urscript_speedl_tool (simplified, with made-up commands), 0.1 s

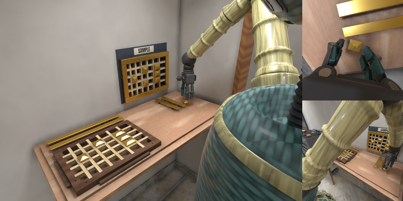R 219 452 1082, 0 100 -1, -25 1 97, 56. Camera 533, -1 41 91, 100 3 0

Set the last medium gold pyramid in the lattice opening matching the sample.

speedl(in_tool([-0.017, 0.008, 0.047, -0.01, 0.02, -0.03]), a=5)
rq_move(127)
